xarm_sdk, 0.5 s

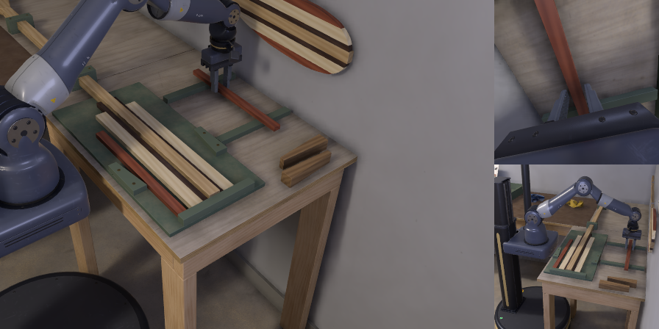R 662 65 883, 0 1 -100, -100 0 0, 32. Base. Camera -167 -933 1670, 53 55 -64, 76 -65 7
arm.set_servo_cartesian([661.8, 65.4, 882.6, 179.8, 0.3, -90.3])
arm.set_gripper_position(250)
base.move(0.0, 0.0, 0.0)

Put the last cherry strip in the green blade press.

arm.set_servo_cartesian([661.3, 65.7, 882.8, 179.8, 0.3, -90.3])
arm.set_gripper_position(3)
base.move(0.0, 0.1, 0.0)
